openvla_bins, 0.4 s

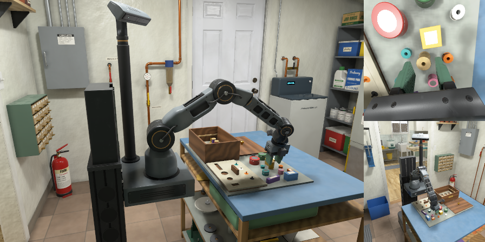R 444 191 1197, -6 87 49, 96 -8 26, 41. Base. Camera 561, -1 -96 -26

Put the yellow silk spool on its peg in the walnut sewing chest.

128 134 130 128 128 128 2 128 128 128
